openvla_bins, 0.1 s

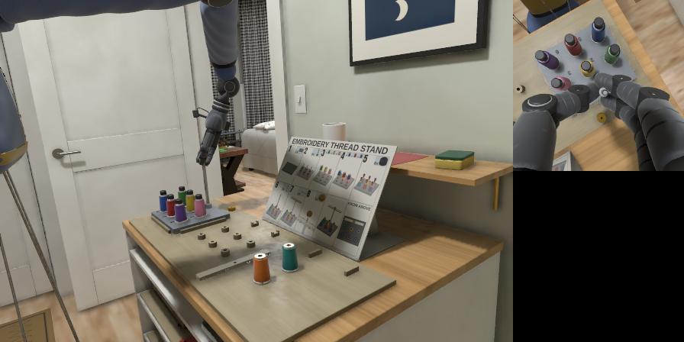R -185 -42 1248, -34 92 20, 1 -21 98, 0, tips 0 -9 175, 15 4 176, -15 14 179. Camera 422, -8 -97 -21

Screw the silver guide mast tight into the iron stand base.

127 128 128 130 146 133 0 128 128 128 128 128 128 128 128 128
